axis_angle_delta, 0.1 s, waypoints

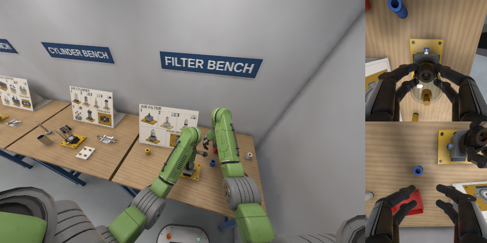R 545 -146 146, 0 0 -100, 17 98 0, 41, tips 18 -29 147, 18 29 147, -18 29 147, -18 -29 147. L 452 -8 108, 0 0 -100, -98 18 0, 31, tips 19 24 146, 18 -24 146, -18 -23 146, -18 24 146. Base. Camera 116 5 786, 70 5 -71, 7 -100 0

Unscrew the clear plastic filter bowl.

right position: -0.1 0.0 0.1; rotation: 0.00 -0.20 0.98 0.6; gripper: 4.2; thumb: 0.0 0.0 0.0; index: 0.0 0.1 0.0; middle: 0.0 0.1 0.0; ring: 0.0 0.0 0.0
left position: 0.0 0.0 0.3; rotation: 0.00 0.00 1.00 10.8; gripper: 1.7; thumb: -0.1 -1.2 -0.4; index: 0.1 1.9 -0.6; middle: 0.1 2.0 -0.7; ring: 0.1 -2.0 -0.7
base: 0.0 0.0 0.0
